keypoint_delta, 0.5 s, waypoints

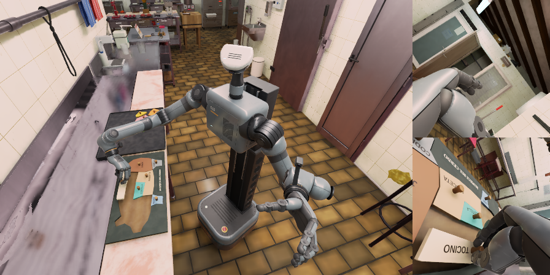R -442 816 598, -16 87 -46, 90 -6 -43, 6, tips 17 35 124, 24 57 124, 6 58 125, -14 43 57. L 160 438 189, -88 -17 -44, -46 12 88, 96, tips 17 13 122, 29 -106 123, 6 -107 125, -18 -107 121. Base. Camera 874, -1 66 75, 100 1 0

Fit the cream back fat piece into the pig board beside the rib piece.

R507511498490497503479502511t500511497i500496498m500493497r500500500 L499500500 B500500500
